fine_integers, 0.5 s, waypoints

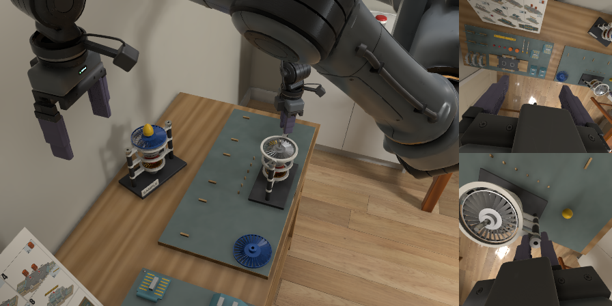R 327 -278 192, 0 0 -100, 58 -82 0, 21. L 541 374 625, 0 0 -100, 0 -100 0, 94. Base. Camera 180 779 1042, 22 -70 -68, -95 -32 3
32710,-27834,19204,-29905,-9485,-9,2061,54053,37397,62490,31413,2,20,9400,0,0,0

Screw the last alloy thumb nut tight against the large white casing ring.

32712,-27840,19204,-31312,777,40,3561,54056,37391,62479,31413,2,20,9400,-3,-1,0
